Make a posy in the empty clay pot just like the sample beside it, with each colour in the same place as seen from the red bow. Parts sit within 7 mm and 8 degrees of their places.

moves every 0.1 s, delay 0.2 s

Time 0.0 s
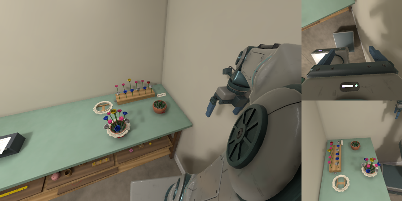C542 R577594334500600500600500510110e533522259

hold
B505500505
B517500516
B533501533
B548502548
B557503557
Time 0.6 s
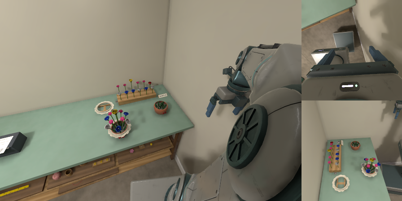C542 R577594335500600500599500510110e533522258

R499500501 B560503558
B556503554
B546502544
B532501530
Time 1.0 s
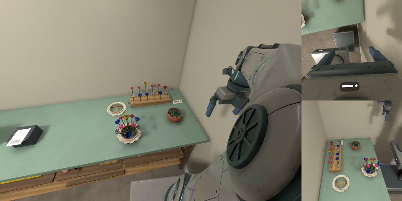C542 R577594334500600500599500510110e533522256

hold
hold
hold
hold
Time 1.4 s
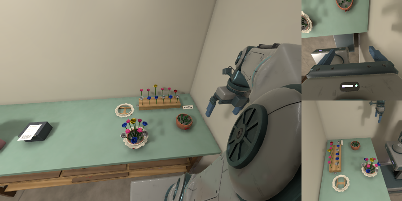C542 R577594334500600499599500510110e533522259

hold
hold
hold
R486508510500501500495
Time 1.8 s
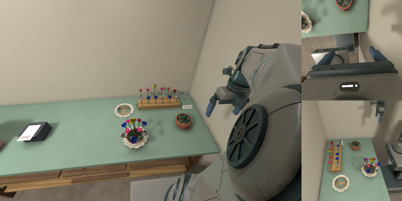C542 R577594334500600500599500510110e533522259

R472516521500503500488
R460523529500504500500
R457525531500505500494
R456526532500505500500
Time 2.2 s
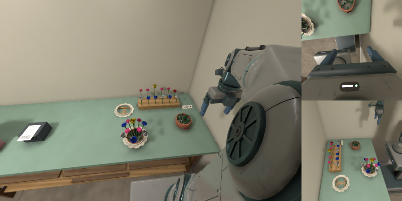C542 R570598340500600500600500507098e533522260

R455526533501504500493
R455526533501504500500
R455526532501505501493
R456525532500505501500
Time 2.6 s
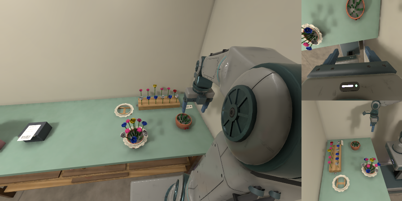C542 R552609352500600500600500501085e535522269

R456525533500505501494
R456525533501504500500
R455526533501504500493
R455526533501504500500
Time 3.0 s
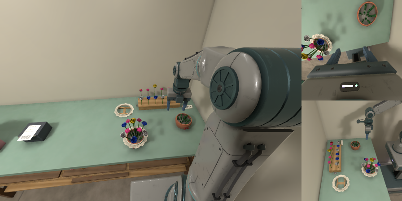C542 R534619365500600499600500494072e538523283

R455526533501505501494
R456525533501505501500
R456525532500505500493
R456525533500504500500
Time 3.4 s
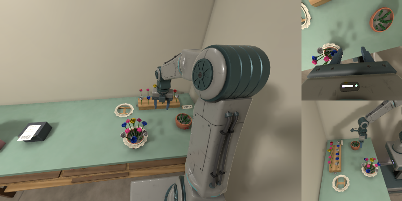C542 R516630378500600500599500488059e537527301

R455526533501504500493
R456525533501505501500
R456525532501505501494
R456525533501505500500
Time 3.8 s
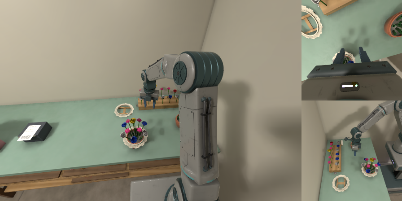C542 R498640391500600500598500482045e531536319

R456526533501504500493
R456526533500504500500
R457525533500505501494
R456525533501505500500
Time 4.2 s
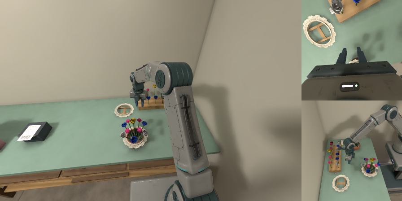C542 R480651404500600500597500476032e520549333

R459526531501504500500
R469528523501503500500
R483527514
R494517506
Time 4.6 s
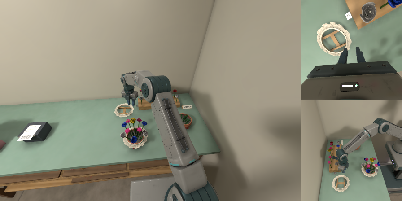C542 R463661416501600499595499470026e508568345

R499506503501500501497
hold
R501499500500500500500
hold
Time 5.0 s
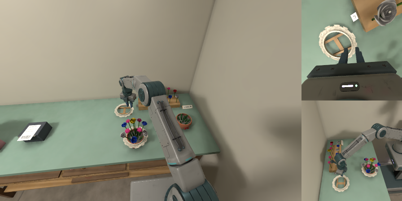C542 R460667418500600500595500469023e504576348

hold
hold
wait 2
R500511499
R500522498
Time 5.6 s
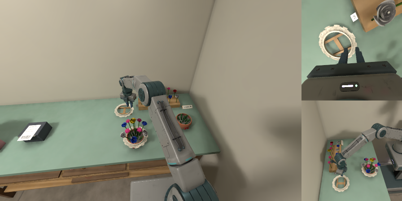C542 R460667418500600500595500469023e504576348

R500528498
R499524499
R500520498
R500516499
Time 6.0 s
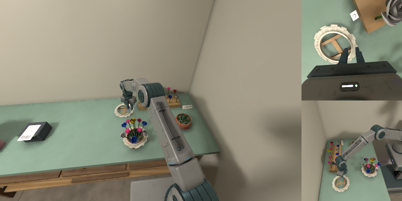C542 R460675418500600500595500469023e503579349

R500509499
R500503500
hold
R500500500500500500477
